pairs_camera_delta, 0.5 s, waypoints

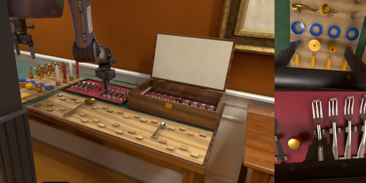R -183 -20 1321, 0 89 45, 89 20 -40, 11. L -643 -211 1277, -3 87 49, 90 24 -36, 110. Base. Camera 495, 5 -93 -36

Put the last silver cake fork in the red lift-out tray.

R: position x=-1 y=+14 z=+6 rotation rx=+0.1 ry=+0.0 rz=+0.0 grip=+15 | L: position x=+0 y=+0 z=+0 | base forward=+0 left=+0 turn_left=+0.0
